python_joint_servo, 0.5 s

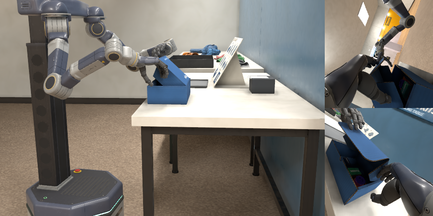R joints 60 41 -45 88 81 -73 -49, 551 -253 892, 33 34 -88, 62 63 47, 47, tips 15 16 124, 21 78 125, 4 78 125, -12 78 121, -27 81 109. L joints 34 51 -59 80 116 -66 -101, 516 -16 937, 34 -71 -62, 43 70 -57, 96, tips 16 10 123, 21 -102 125, 4 -106 126, -12 -107 122, -28 -103 103. Torso joints 489. Base. Camera 926 -1693 1090, -23 95 -21, 97 23 -1
right.servo_j([1.041, 0.717, -0.778, 1.543, 1.412, -1.274, -0.856])
right.gripper.move(0.047)
right.move_thumb(0.015, 0.016, 0.124)
right.move_index(0.021, 0.078, 0.125)
right.move_middle(0.004, 0.078, 0.125)
right.move_ring(-0.012, 0.078, 0.121)
right.move_little(-0.027, 0.081, 0.109)
left.servo_j([0.595, 0.889, -1.026, 1.389, 2.028, -1.157, -1.761])
left.gripper.move(0.096)
left.move_thumb(0.016, 0.010, 0.123)
left.move_index(0.021, -0.102, 0.125)
left.move_middle(0.004, -0.106, 0.126)
left.move_ring(-0.012, -0.107, 0.122)
left.move_little(-0.028, -0.103, 0.103)
torso.move(0.489)
base.move(0.000, 0.000, 0.000)

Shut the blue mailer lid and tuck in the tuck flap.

right.servo_j([1.040, 0.718, -0.779, 1.543, 1.411, -1.274, -0.855])
right.gripper.move(0.048)
right.move_index(0.021, 0.080, 0.126)
right.move_middle(0.003, 0.078, 0.125)
right.move_ring(-0.012, 0.079, 0.121)
right.move_little(-0.027, 0.080, 0.109)
left.servo_j([0.594, 0.889, -1.025, 1.386, 2.028, -1.157, -1.764])
left.gripper.move(0.082)
left.move_thumb(0.016, 0.008, 0.123)
left.move_index(0.021, -0.094, 0.127)
left.move_ring(-0.013, -0.107, 0.122)
left.move_little(-0.028, -0.105, 0.102)
